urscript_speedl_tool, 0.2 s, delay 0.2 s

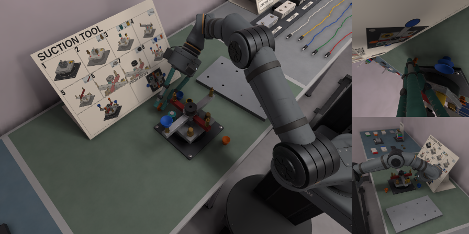R -55 640 506, -51 65 -56, 44 76 48, 18. Camera 675, 0 82 58, 100 0 0

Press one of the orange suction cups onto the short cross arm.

speedl(in_tool([-0.004, -0.068, -0.061, 0.00, 0.00, 0.00]), a=5)
rq_move(255)
